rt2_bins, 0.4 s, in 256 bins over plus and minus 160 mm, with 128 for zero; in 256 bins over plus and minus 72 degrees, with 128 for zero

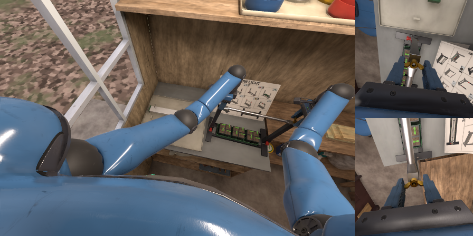R 614 -500 327, 0 0 -100, 100 6 0, 41. L 615 -102 327, 0 0 -100, 100 1 0, 41. Base. Camera 96 19 952, 49 14 -86, 27 -96 0

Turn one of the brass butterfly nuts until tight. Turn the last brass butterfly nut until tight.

0 128 128 128 128 128 47 171 128 128 128 128 128 48 251 128 128 128
